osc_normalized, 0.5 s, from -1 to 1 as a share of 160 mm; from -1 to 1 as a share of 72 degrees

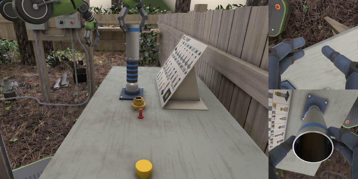R 519 -233 311, 0 -1 -100, -97 25 0, 51, tips 0 -35 145, 12 32 146, -12 33 146. L 520 222 192, 0 0 -100, 94 34 0, 29, tips 0 24 145, 12 -23 147, -12 -23 146. Base. Camera 34 -935 365, 54 76 -37, 82 -57 1

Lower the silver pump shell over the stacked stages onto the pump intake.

[0.001, -0.005, -0.152, 0.000, 0.000, 0.000, 0.43, 0.000, 0.000, 0.000, 0.000, 0.000, 0.000, 0.000, 0.000, 0.000, -0.002, -0.005, 0.002, 0.000, 0.000, 0.000, 0.54, 0.000, 0.000, 0.000, 0.000, 0.000, 0.000, 0.000, 0.000, 0.000, 0.001, -0.002, -0.001]
